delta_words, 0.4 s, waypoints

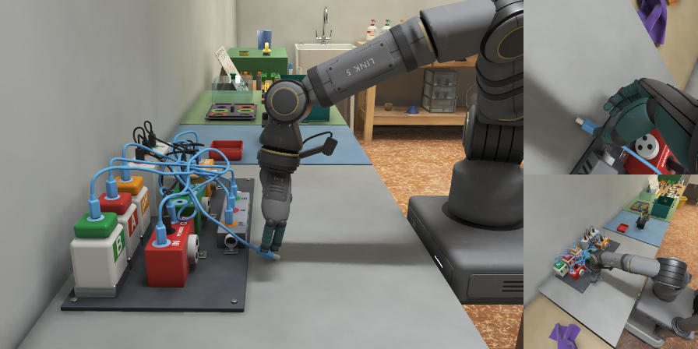R 17 356 719, -12 88 46, -13 45 -89, 29, tips 12 19 105, 18 60 105, 4 60 105. Base. Camera 415, 0 33 94, 100 0 0

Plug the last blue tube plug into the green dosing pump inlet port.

R left 18 down 30 away 18 ccw 1 open 1t500500500i500501500m500500500 B500500500
